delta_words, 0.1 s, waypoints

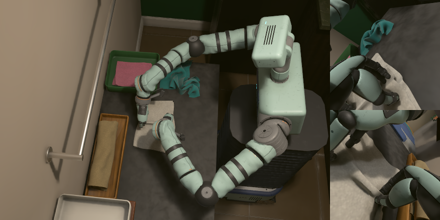R -75 1457 694, -8 100 -1, -12 -2 -99, 0, tips 12 29 105, 15 41 105, 6 41 106. L 37 1457 680, 0 100 1, -12 1 -99, 30, tips 12 -15 105, 18 -58 106, 4 -57 105. Base. Camera 1471, 1 89 46, 100 -2 0

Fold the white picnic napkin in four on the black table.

R left 2 down 5 tipaway 0t502521492i502489495m498493496 L down 4 near 1 tipaway 1 close 16t500491500i500509500m500508500 B501500500
